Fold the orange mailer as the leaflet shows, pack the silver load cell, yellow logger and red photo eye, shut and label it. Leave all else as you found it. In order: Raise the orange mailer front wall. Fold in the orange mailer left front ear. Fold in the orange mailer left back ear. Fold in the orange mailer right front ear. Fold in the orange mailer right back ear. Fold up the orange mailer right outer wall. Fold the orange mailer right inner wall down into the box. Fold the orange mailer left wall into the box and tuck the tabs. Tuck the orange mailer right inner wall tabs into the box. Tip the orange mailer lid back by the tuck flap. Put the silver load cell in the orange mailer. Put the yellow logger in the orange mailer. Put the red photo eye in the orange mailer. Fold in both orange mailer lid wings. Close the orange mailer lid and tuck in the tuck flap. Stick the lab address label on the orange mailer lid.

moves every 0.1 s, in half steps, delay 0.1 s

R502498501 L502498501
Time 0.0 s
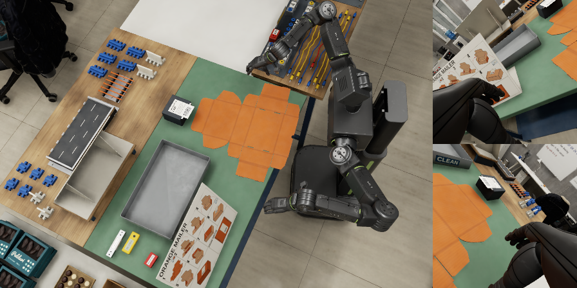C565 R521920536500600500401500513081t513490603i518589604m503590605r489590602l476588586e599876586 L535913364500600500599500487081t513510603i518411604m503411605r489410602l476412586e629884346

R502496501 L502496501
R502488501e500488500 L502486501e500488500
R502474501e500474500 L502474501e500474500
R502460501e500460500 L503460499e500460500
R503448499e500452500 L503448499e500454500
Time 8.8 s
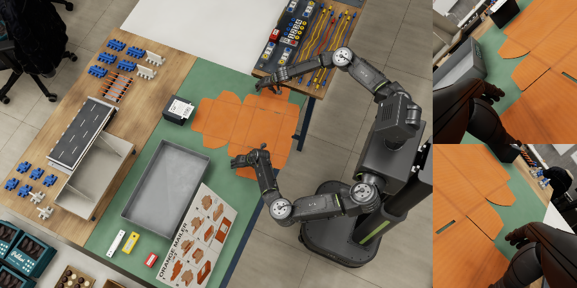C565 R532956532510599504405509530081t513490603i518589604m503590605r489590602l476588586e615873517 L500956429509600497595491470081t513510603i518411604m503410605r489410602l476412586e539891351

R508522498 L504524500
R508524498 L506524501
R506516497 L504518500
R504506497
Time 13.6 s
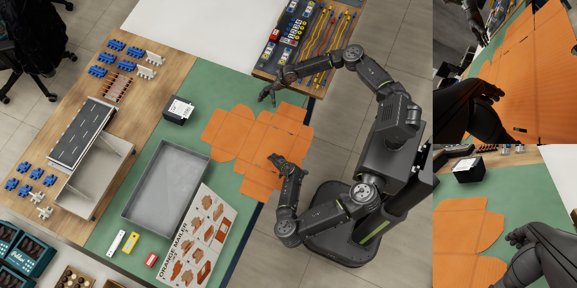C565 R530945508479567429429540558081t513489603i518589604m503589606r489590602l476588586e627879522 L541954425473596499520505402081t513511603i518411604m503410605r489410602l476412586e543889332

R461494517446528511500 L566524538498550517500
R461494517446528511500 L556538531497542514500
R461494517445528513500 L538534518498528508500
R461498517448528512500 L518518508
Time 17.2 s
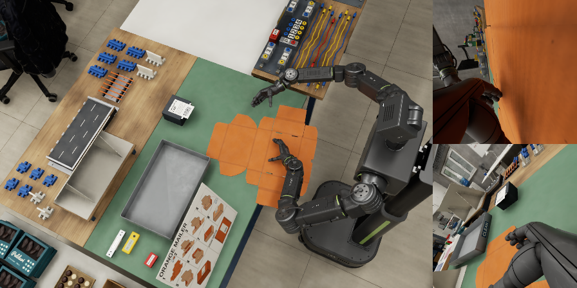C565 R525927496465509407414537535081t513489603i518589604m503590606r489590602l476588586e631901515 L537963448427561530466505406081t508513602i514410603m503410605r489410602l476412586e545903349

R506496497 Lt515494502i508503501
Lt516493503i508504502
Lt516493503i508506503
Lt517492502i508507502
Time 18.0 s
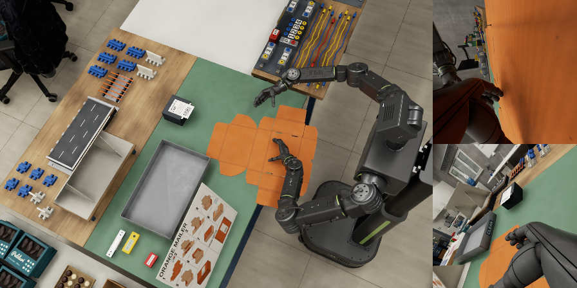C565 R526927495467508406412534533081t513489603i518589604m503590606r489590602l476588586e633902516 L536962449426561530466505406081t510513602i516410603m503410605r489410602l476412586e545903349

Lt519489502i508512503
Lt519488503i508513503
Lt519488503i508514504
Lt518489503i508516504
Li508515503
Lt517489502i508515503
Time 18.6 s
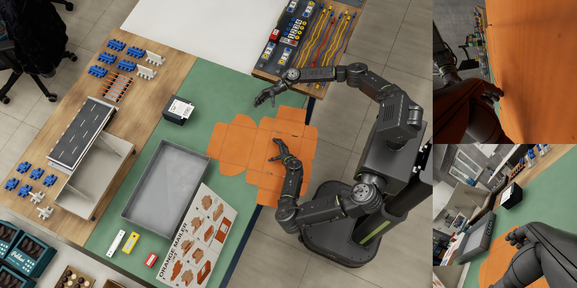C565 R526927495467508406412534533081t513489603i518589604m503590606r489590602l476588586e633902515 L536962449427561530466505406081t511513602i517411604m503410605r489410602l476412586e545903349

L500518496
L500514496
L497512501496500498500
L493512508496504498500t516490502
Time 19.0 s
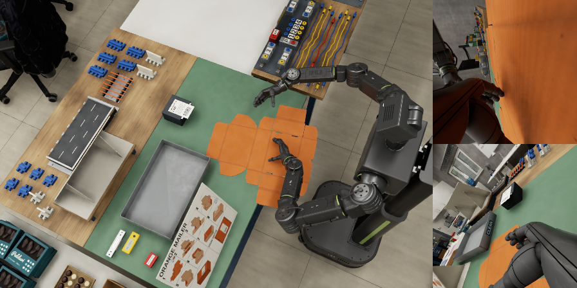C565 R526927495467508406412534533081t513489603i518589604m503590606r489590602l476588586e633902515 L536962449427561530466506406081t511513602i518411604m503410605r489410602l476412586e545903349

R497502505499502497500 L487514516498508499500
R493508517497506494500 L480516523498512499500t513490502i506514503
R487516527494508490500 L473518528498514499500t510490502
R483520532493510487500 L468520528498516499500t508490503i505509502
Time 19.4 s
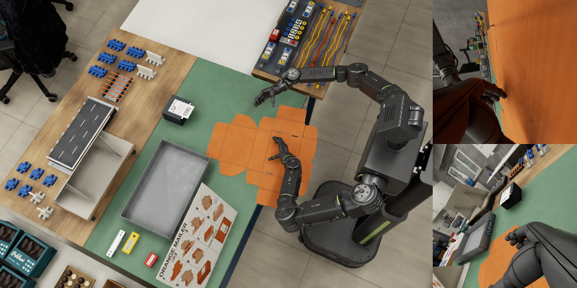C565 R526927496466508406413536534081t513489603i518589604m503590606r489590602l476588586e633902515 L536961451428561533462505408081t516515601i519418606m503410605r489410602l476412586e544901350

R483520532493510487500 L464520524498516499500t506490503i505507501
R483518532493510487500 L464522519498514499500t503491502i504504500
R485516531495510488500 L468520512i505502500
R485516531496510486500e480486498 L473520508t502492502i505502500
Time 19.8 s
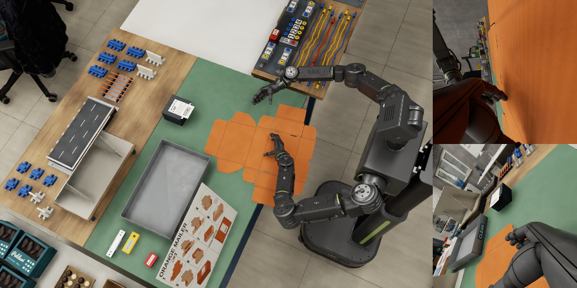C565 R523930501461507408418543537081t513489603i518589604m503590606r489590602l476588586e630901515 L531961456432561541453506412081t515513602i518421607m503410605r489410602l476412586e543900353

R485518531494510485500e480486498 L479518505t501493502
R485516531493510487500 L486516501497500501500
R485518531493510487500 L490508501t504497501
R486516529495510488500 L494496499t504498500
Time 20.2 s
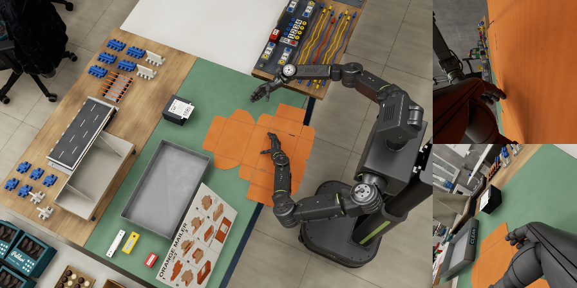C565 R521933507457507410424551540081t513489603i518589604m503590606r489590602l476588586e626899514 L528961457433561542451507413081t512509603i518417605m503410605r489410602l476412586e543900354

R486516529495510488500 L508480489494494494500t502499500i505507502
R489514528495510488500 L527466472491488484500t503499500i503508502
R490514526495510488500 L550462450488480473500t497501500e474434486
R492514523495510488500 L567472436485474465500t498503500i497492498e479440480
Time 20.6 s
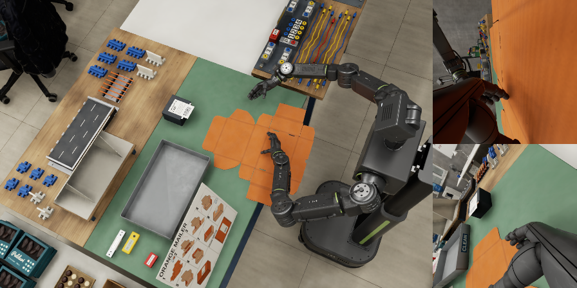C565 R518936513452507413431558543081t513489603i518589604m503590606r489590602l476588586e622899513 L529959456435565539454506412078t515507603i523423607m503410605r489410602l476412586e541895353

R491518520495510488500 L573486429482470458500t495503500i496488497e488458475
R487522516495510488500 L574494427481468455500t497502500i496489497e495474472
R490528506 L575498425481468455500t501501500e499484468
R491530495 L576498428483468456500t502501500e501488469
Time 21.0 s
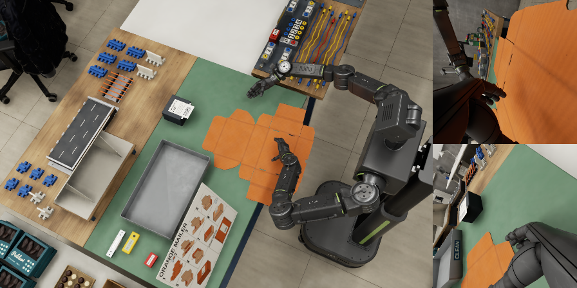C565 R516939517448507415437564544081t513489603i518589604m503590606r489590602l476588586e617898509 L541956444446581522471507405081t511510603i519413605m503410605r489410602l476412586e538887348

R496524491 L561498440487474465500e502490476
R499514490 L538500464i500499500e501494487
L518500485496494491500e500498496
hold
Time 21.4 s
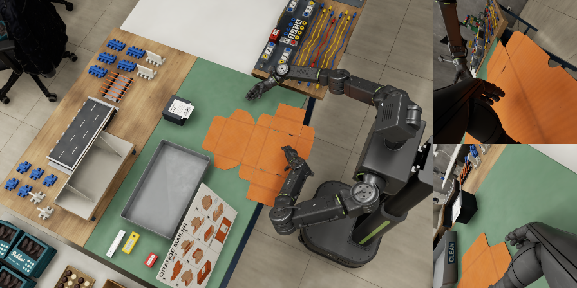C565 R514944516447508416439565545081t513489603i518589604m503590606r489590602l476588586e611899505 L552956433462592508487504401081t513511603i518411604m503410605r489410602l476412586e538886343

L503500499
hold
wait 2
L503500499
hold
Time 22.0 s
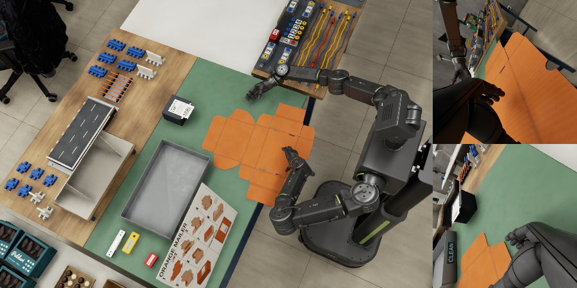C565 R514944516446508416439565545081t513489603i518589604m503590606r489590602l476588586e611899504 L553956433464593507488503401081t513511603i518411604m503410605r489410602l476412586e539886343

hold
L499500493501498498500
L489496462507484492500
L474492426512470486500
L463488397517458482500
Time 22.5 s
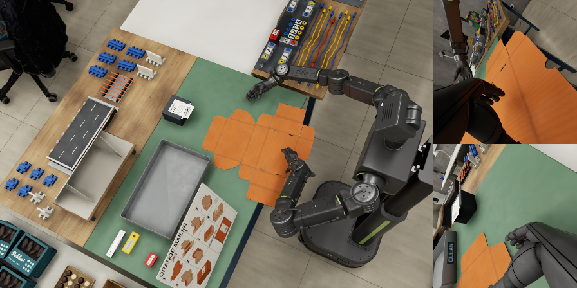C565 R514944517446508416439566545081t513489603i518589604m503590606r489590602l476588586e611899504 L552956430466594507493505400081t513511603i518411604m503410605r489410602l476412586e539886341

L460488387518454480500
L460488387519452478500e558478377
L460494394518454480500
L468524416514464483500
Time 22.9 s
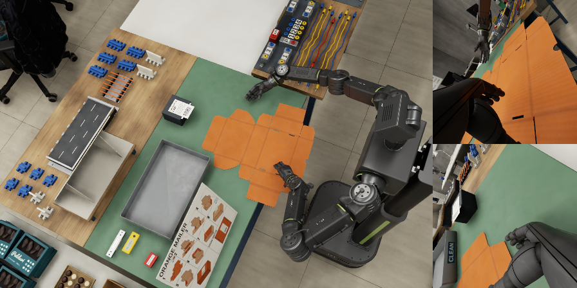C565 R514944516447508416439565545081t513489603i518589604m503590606r489590602l476588586e611899504 L545954411475596510521515404081t513511603i518411604m503410605r489410602l476412586e548885319

L477550442508476489500
L479550472504486493500
R503498499 L473530494501494498500
L466510509500502500500
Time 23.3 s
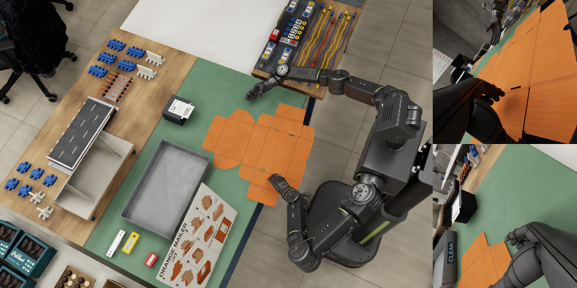C565 R514944516446508416439565545081t513489603i518589604m503590606r489590602l476588586e611899504 L540960401481597512536518409081t513511603i518411604m503410605r489410602l476412586e555885309

L459502516500508500500
L458498518500512500500
L461498517502512501500
L470498513501510503500
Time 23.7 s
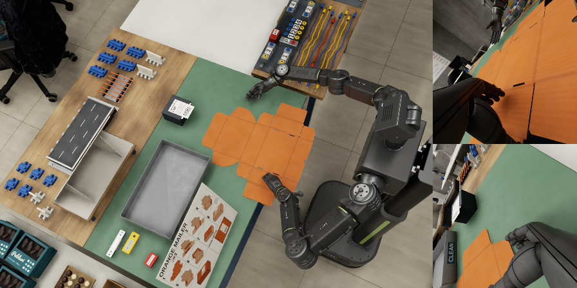C565 R514944516446508416439565545081t513489603i518589604m503590606r489590602l476588586e611899504 L533961404482597513532518407081t513511603i518411604m503410605r489410602l476412586e553885312

L481498510
L490498506
L499498502500502500500
L508494498
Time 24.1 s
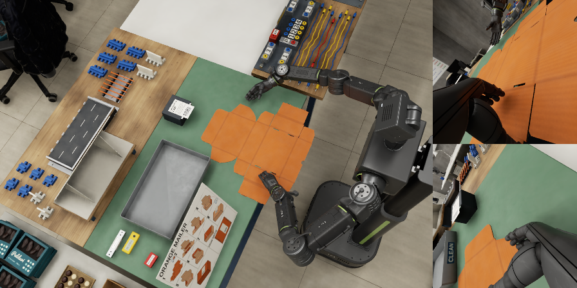C565 R514944516446508416439565545081t513489603i518589604m503590606r489590602l476588586e611899504 L529961406481597514529519406081t513511603i518411604m503410605r489410602l476412586e550884314

L518486496
L530468507498506504500
L538452526493512508500e482474515
L553462554489522512500e466482541
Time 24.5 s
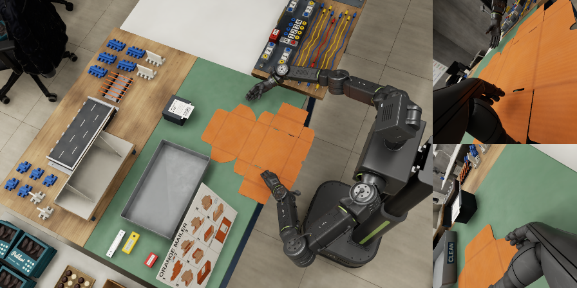C565 R514944516446508416439565545081t513489603i518589604m503590606r489590602l476588586e611899504 L532958406481597514526519405081t513511603i518411604m503410605r489410602l476412586e551882313

L562484575486530517500e455500573
L570502589484536521500e452514592
L573508591483538523500e454518609
L573508591483536523500e459516621
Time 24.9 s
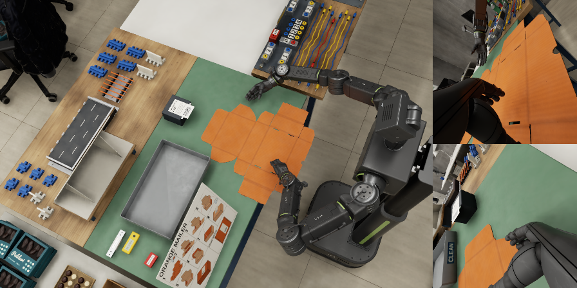C565 R514944516446508416439565545081t513489603i518589604m503590606r489590602l476588586e611899504 L542955419472596509507512401081t513511603i518411604m503410605r489410602l476412586e544882324

L570508584485534519500
L550504559491524513500
hold
L508500507499504502500
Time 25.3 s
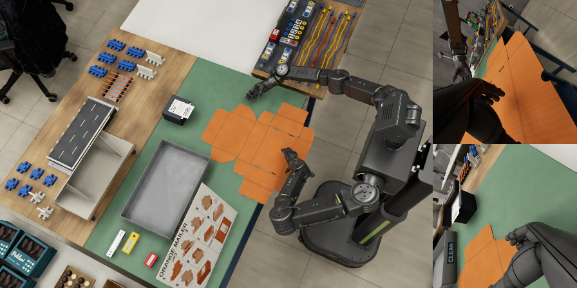C565 R514944517446508416439565545081t513489603i518589604m503590606r489590602l476588586e611899504 L552956432464593507488503401081t513511603i518411604m503410605r489410602l476412586e538884343

hold
hold
R509498496500502500500 L503514495500502500500
R516500493500504500500 L506528489501504503500
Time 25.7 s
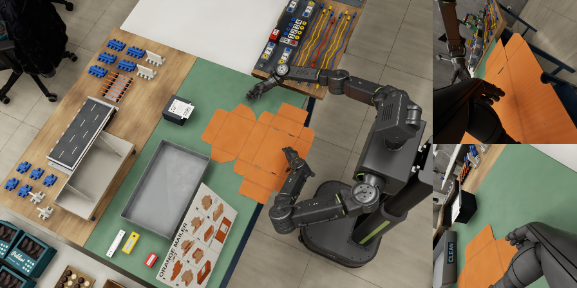C565 R514944516446508416439565545081t513489603i518589604m503590606r489590602l476588586e611899504 L553956433464593507487503401081t513511603i518411604m503410605r489410602l476412586e538884344

R519502490 L507538488507504516500
R519502490500504500500 L508536490515504531500
R514500492 L508534493521502541500
L508528493522500544500e537572482
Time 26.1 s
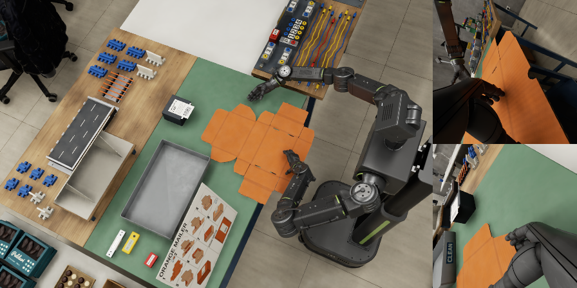C565 R516945515444508417440566546081t513489603i518589604m503590606r489590602l476588586e618900509 L553962431454588513484506401081t513511603i518411604m503410605r489410602l476412586e540891342

L505520496517500532500t500499500e526548489
hold
hold
L501500498502500501500
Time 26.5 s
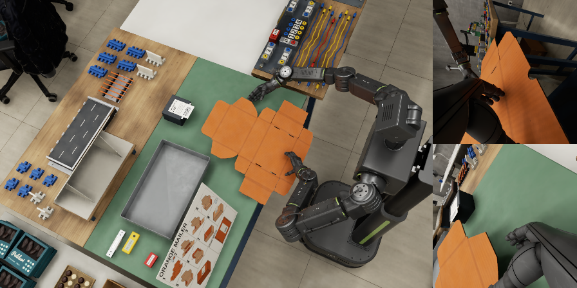C565 R517945515444508417441566547081t513489603i518589604m503590606r489590602l476588586e619901509 L554965431440577520483512402081t512511603i518410604m503410605r489410602l476412586e545900339

hold
hold
Lt501499500
hold
R504496497 Lt502499500
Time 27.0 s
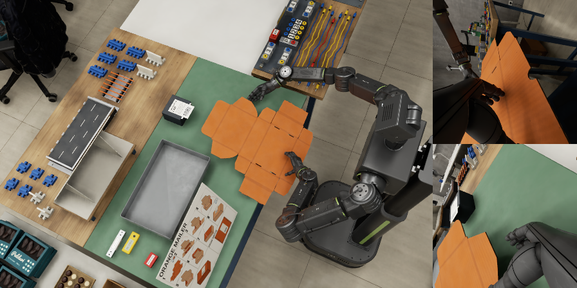C565 R517945515444508417440566546081t513489603i518589604m503590606r489590602l476588586e619901509 L554965431440577520483512402081t512511603i518411604m503410605r489410602l476412586e546900339

R505494496
Lt502498501
Lt502497501
Lt502496501
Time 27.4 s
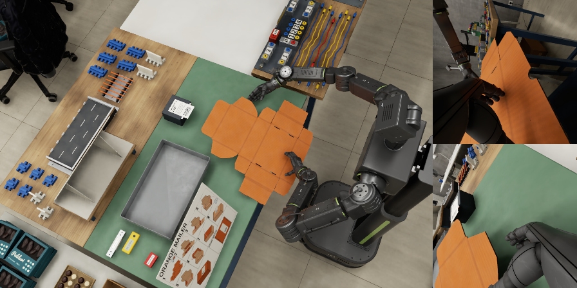C565 R517945515444508417440566547081t513489603i518589604m503590606r489590602l476588586e620900510 L554965431440577520483512402081t512510603i518411604m503410605r489410602l476412586e546900339

Lt502495501
R503498499
Lt502498500
hold
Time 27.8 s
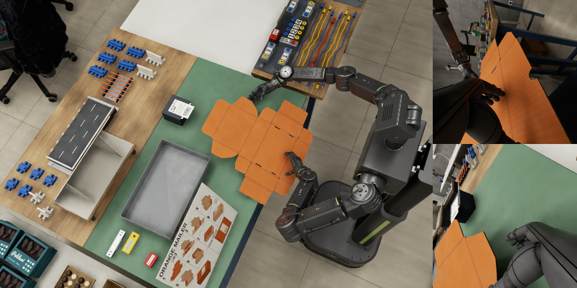C565 R517945515444508417440566546081t513489603i518589604m503590606r489590602l476588586e620900510 L554965431440577520483512402081t513507603i518411604m503410605r489410602l476412586e545900339

hold
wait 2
Lt501499501
hold
hold
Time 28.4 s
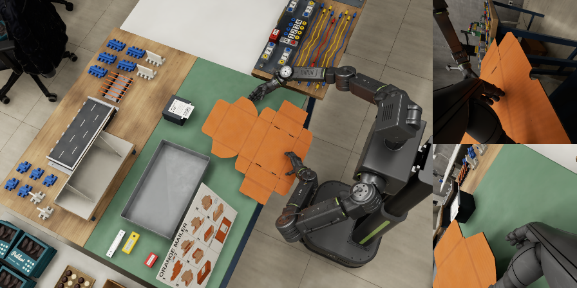C565 R517945515444508417440566546081t513489603i518589604m503590606r489590602l476588586e620900510 L554965431440577520483512402081t514507603i518411604m503410605r489410602l476412586e545900339

hold
Lt500499500
hold
hold
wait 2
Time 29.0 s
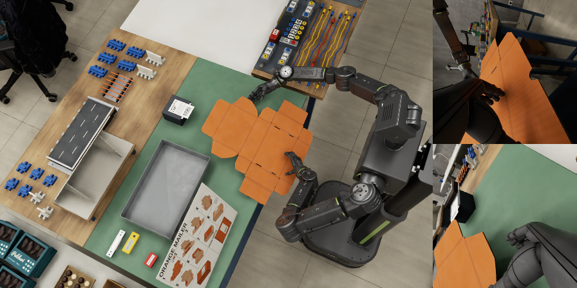C565 R517945515444508417440566546081t513489603i518589604m503590606r489590602l476588586e620900510 L554965431440577520483512402081t513507604i518411604m503410605r489410602l476412586e546900339

Lt500500499
hold
hold
Lt500499500
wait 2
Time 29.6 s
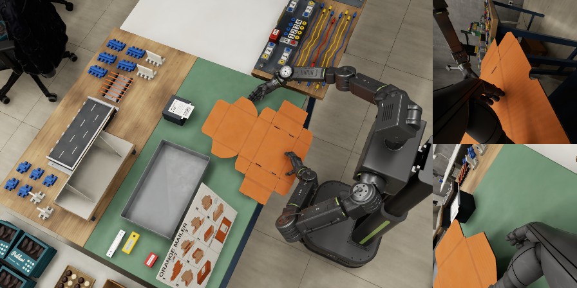C565 R517945515444508417440566546081t513489603i518589604m503590606r489590602l476588586e620900510 L554965431440577520483512402081t513507603i518411604m503410605r489410602l476412586e546900339

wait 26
Lt501500500
R499502493496500495500
R491508484489504492500
R477510460483504486500 Lt501499501
R459506429482504483500
R457502421487502486500 L500490500496500491500
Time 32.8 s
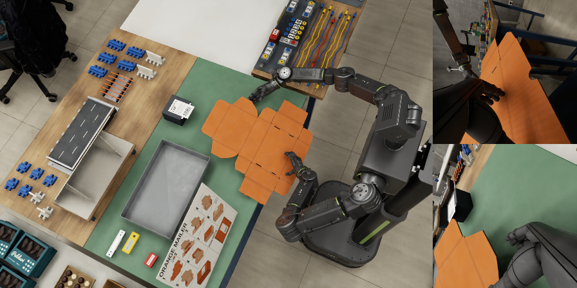C565 R515946512443506418444571543081t513489603i518589604m503590606r489590602l476588586e618901508 L554965431440577520483512402081t513507603i518411604m503410605r489410602l476412586e545900339

R470498442493500492500 L497470501486500472500
R488498473497500496500 L488460509482502470500
L472464530491510495500t500501500
L457476549501516523500t499504500
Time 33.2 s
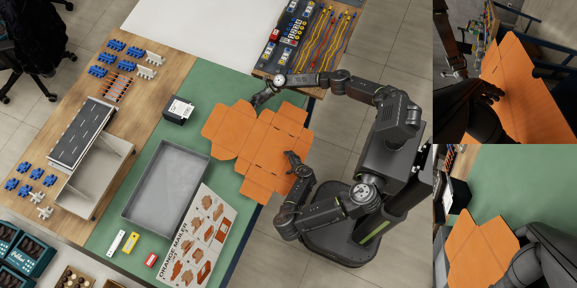C565 R509946502443504418449577539081t513489603i518589604m503590606r489590602l476588586e614900505 L553962431449585515484508402081t514506604i518411604m503410605r489410602l476412586e542894341

L447486560509520542500e492500539
L443496558512520545500e497510542
R504496497 L448510553510518544500e503522536
L458522543508516536500e510532531
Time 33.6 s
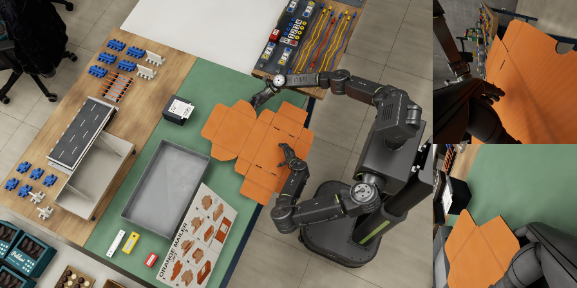C565 R509946502443504418449577539081t513489603i518589604m503590606r489590602l476588586e614900505 L544959441437574523472506404081t513510603i518411604m503410605r489410602l476412586e540892347

L471534528e514534521
R505492498504496505500 L484534512e511526513
R508482498509490512500 L492526502501500503500e508518507
R509472496516486520500 Le504512505
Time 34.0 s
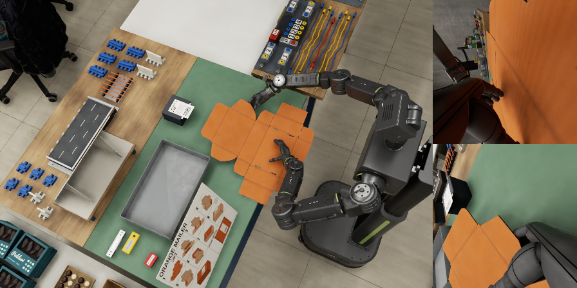C565 R510946502444504418449576539081t513489603i518590604m503590606r489590602l476588586e614900505 L538962447428562530465504407081t510511603i515410604m503410605r489410602l476412586e542897351

R512466495520484527500 L496514498t506499501i505502501
R517460494521482528500e529498523 Lt508499501
R526454489520482529500e539496528 Lt510499501i507502501
R536446484518480530500 Lt511498501
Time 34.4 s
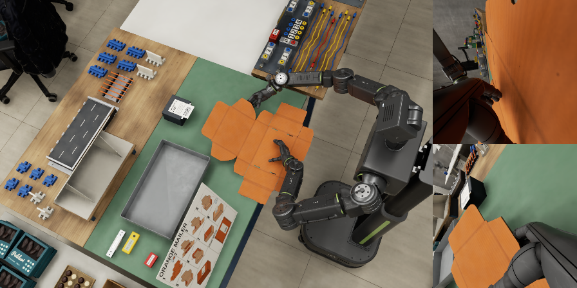C565 R512941501451506413435564542081t513489603i517591604m503590606r489590602l476588586e618901508 L537963447427562531465505406081t507511602i513410603m503410605r489410602l476412586e542898351

R548442479518480530500i502497501 Lt512498502i508503502
R558442473515480531500 Lt513497502
R566446468515480531500 Lt514497502i509503502
R559458471511482526500i502496501 Lt515496502
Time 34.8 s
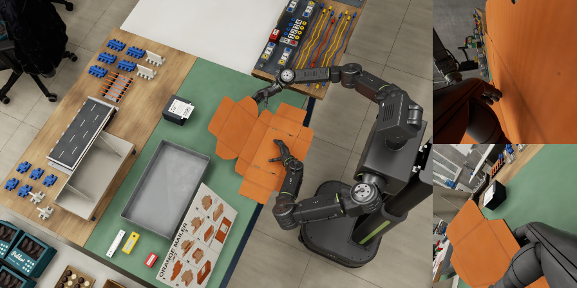C565 R520931498459508409421546539081t513489603i517591603m503590606r489590602l476588586e628900514 L537963448427561530465505406081t507512602i513410604m503410605r489410602l476412586e542898351

R538476480506488517500 Lt516496502i510503502
Ri502495501 Lt516496502i509503501
Ri501494502 Lt517495502
Ri501493502 L499516497i509504502
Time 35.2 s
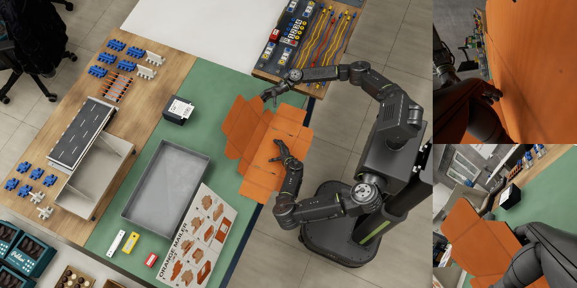C565 R528926494465509407413535536081t513489603i518590603m503590606r489590602l476588586e636901517 L537962448427561531465505406081t509512602i515410604m503410605r489410602l476412586e542897351

Ri500492503 Lt517495502i510505502
R509496491502494505500i500491503 Lt518495502
R530494478506488517500i500491503 Li510505502
R553492465509480530500i500491502 Lt518494502i511505502
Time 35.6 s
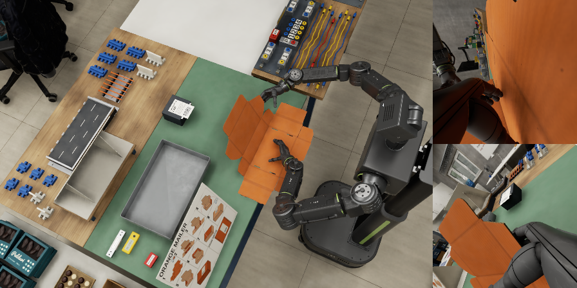C565 R529926494466508406412534535081t513489603i518586605m503590606r489590602l476588586e637902517 L537962448427561531465505407081t509512602i515410604m503410605r489410602l476412586e542897351

R572496455512476536500 Li511506502
R588504452510478540500i499495501 Lt519493502
R601516448509480542500i499498500e582560467 Li511506501
R608532445509484542500e590568453 Lt520493501
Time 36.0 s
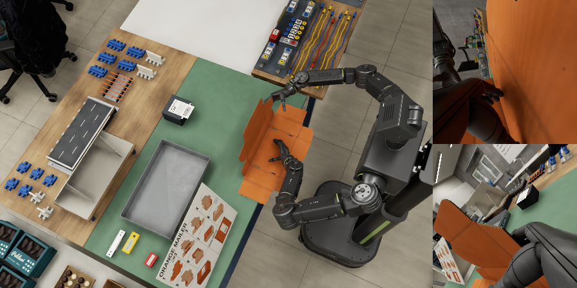C565 R540925487476509403404514525081t513489603i519581607m503590606r489590602l476588586e646907515 L537962448427561531465505406081t510512603i516410604m503410605r489410602l476412586e542897351

R610548444509490542500i499499500e592576436 Lt520492501i511507502
R605562446507494541500e589572426 Li511509503
R599576449507500541500i499499500e579566418 Lt521491501i511511503
R580572457505502532500 Lt522491501
